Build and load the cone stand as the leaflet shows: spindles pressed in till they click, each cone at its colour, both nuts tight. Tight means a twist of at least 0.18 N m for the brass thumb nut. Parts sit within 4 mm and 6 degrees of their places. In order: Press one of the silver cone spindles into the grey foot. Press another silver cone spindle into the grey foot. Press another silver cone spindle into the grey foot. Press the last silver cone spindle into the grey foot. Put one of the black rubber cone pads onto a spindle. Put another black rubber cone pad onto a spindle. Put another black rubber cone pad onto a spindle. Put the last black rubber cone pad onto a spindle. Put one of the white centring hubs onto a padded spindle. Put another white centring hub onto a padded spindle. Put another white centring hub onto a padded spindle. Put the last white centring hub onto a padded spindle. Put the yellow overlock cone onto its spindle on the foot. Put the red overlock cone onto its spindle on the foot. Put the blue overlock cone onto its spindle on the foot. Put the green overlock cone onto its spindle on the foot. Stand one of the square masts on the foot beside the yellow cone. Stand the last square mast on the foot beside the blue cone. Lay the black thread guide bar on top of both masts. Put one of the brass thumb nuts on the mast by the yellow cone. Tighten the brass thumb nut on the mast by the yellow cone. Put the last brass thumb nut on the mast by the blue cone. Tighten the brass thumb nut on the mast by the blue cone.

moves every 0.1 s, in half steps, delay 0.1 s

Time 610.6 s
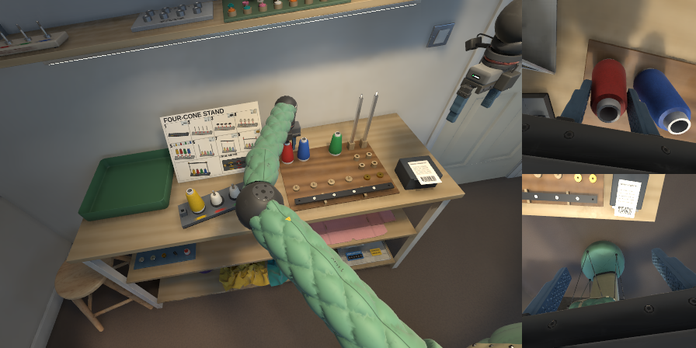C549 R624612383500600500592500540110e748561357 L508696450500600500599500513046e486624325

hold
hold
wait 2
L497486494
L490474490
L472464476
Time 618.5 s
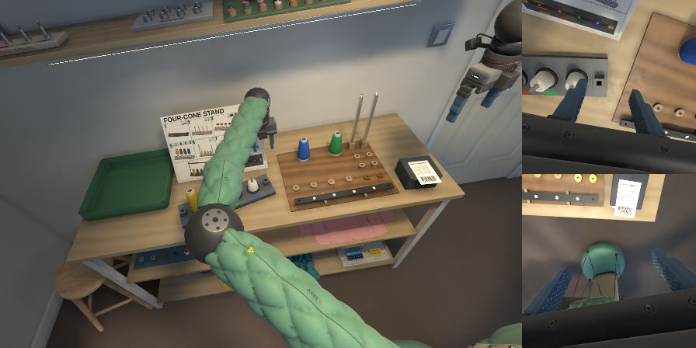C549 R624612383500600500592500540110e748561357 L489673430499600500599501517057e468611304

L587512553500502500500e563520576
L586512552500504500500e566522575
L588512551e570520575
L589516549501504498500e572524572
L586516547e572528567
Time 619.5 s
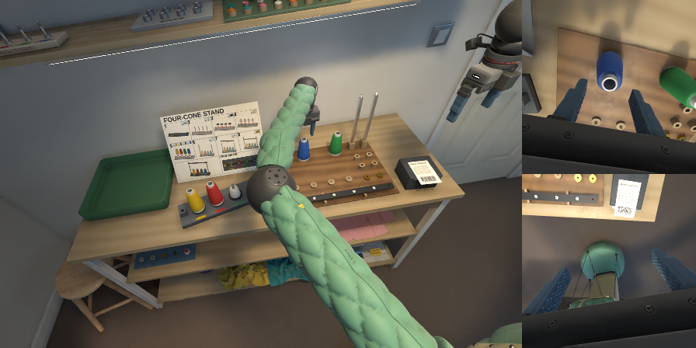C549 R624612383500600500592500540110e748561357 L527681453499600500599501513057e494615330

hold
hold
hold
hold
hold
L497496494
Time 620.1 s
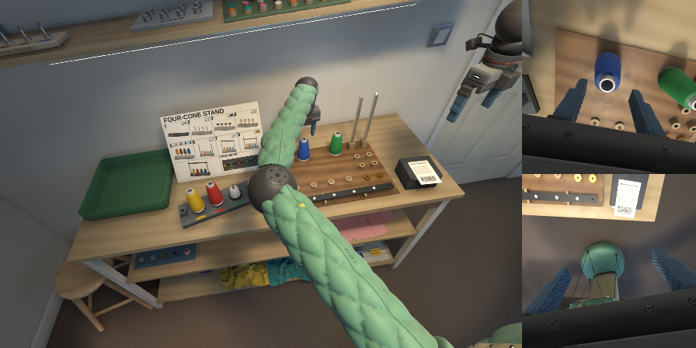C549 R624612383500600500592500540110e748561357 L527681453499600500599501513057e495615330

L495498493
hold
hold
L499512497
L499530497
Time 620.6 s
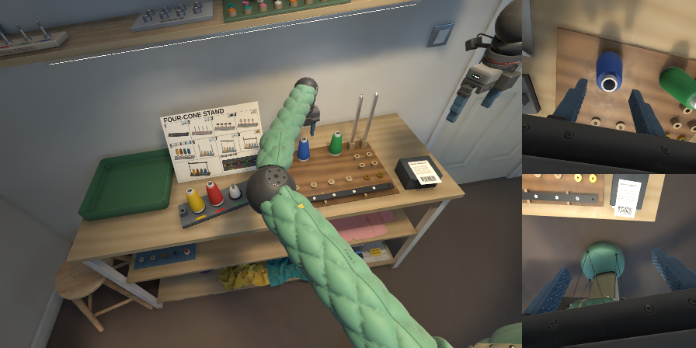C549 R624612383500600500592500540110e748561357 L527682453499600500599501513057e494616330

L499550497
L496558498e514544517
L497550496e515536518
L499530497e516528516
L500512496
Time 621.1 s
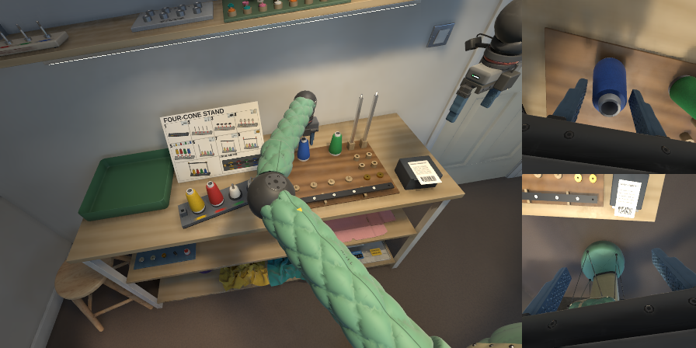C549 R624612383500600500592500540110e748561357 L526696453499600500599501513057e494623330

hold
L499496497
L499498497501500498460
L499498497501500498460
L499498497500500500460
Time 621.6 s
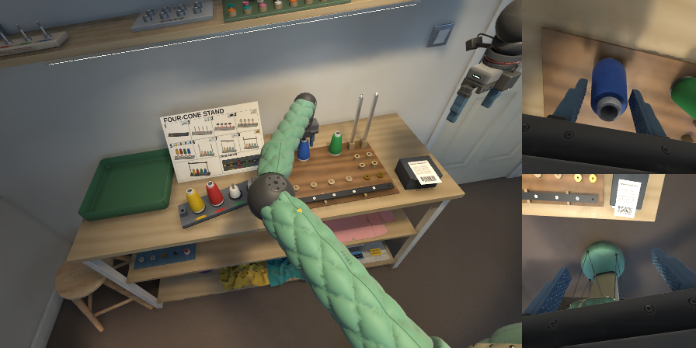C549 R624612383500600500592500540110e748561357 L527696453500600500599500513056e493623330

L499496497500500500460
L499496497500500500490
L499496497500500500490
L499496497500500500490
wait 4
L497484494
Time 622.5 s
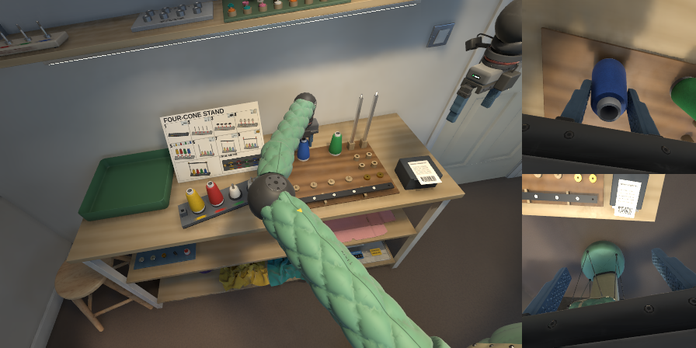C549 R624612383500600500592500540110e748561357 L527696453500600500599500513046e493623330

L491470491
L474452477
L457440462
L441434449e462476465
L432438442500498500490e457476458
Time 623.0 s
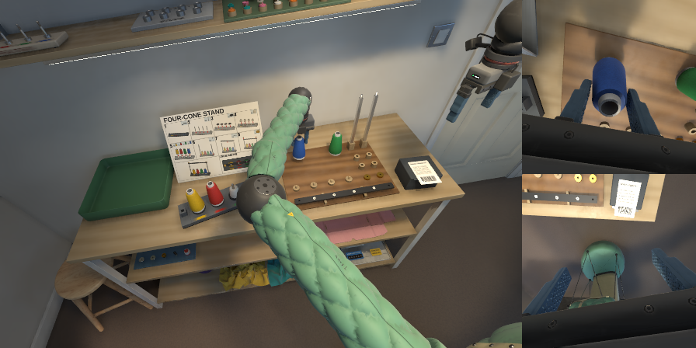C549 R624612382500600500592500540110e748561357 L518684446500600500599500513047e485617323

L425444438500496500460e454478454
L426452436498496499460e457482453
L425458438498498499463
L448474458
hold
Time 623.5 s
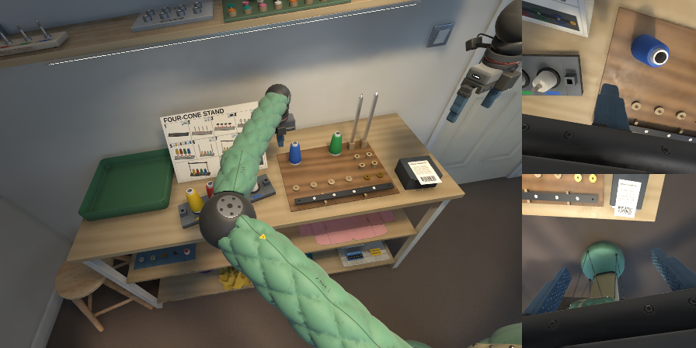C549 R624612382500600500592500540110e748561357 L499673431500600501599500516000e470610307

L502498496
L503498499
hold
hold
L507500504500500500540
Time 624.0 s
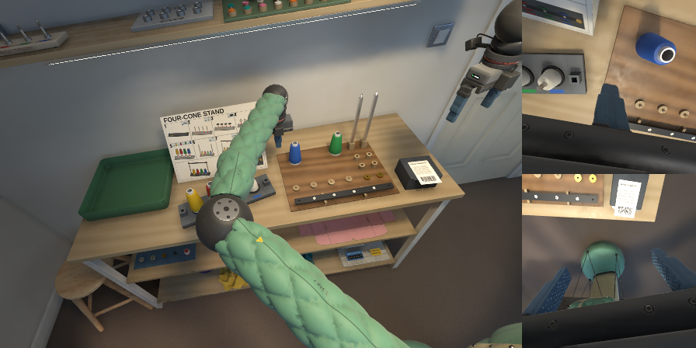C549 R624612383500600500592500540110e748561357 L499673431500600500599500516000e470610306

L519506515500500500540
L538514535500502500540
L551520549500502500540
L561524554502504501533e563528572
L556522552e564522565
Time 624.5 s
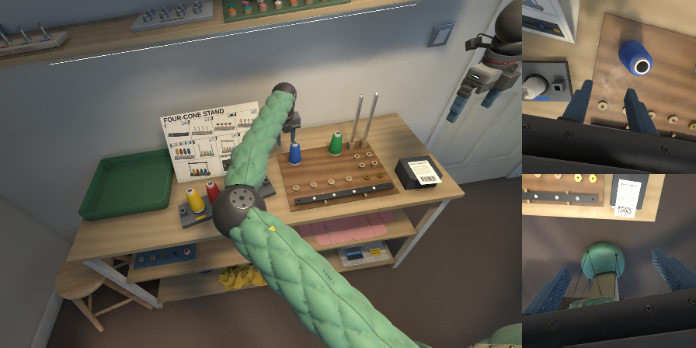C549 R624612383500600500592500540110e748561357 L508677440500600499599500514054e477613315

L540514536e553520552
L525506521501502498500
L510500508
hold
R499498497
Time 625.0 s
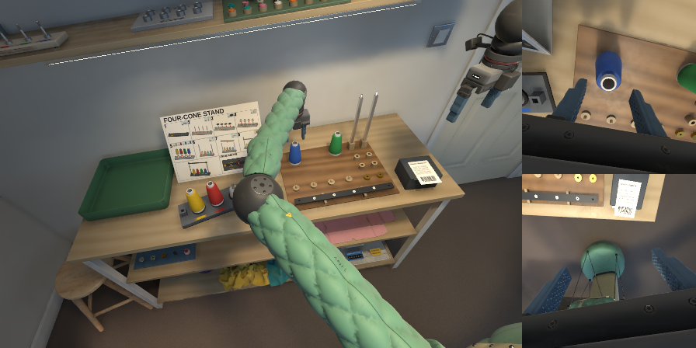C549 R624612382500600500592500540110e748561357 L516680448500600500599500513058e486615324

hold
L499500497
L499514497
L499532497
L499552497
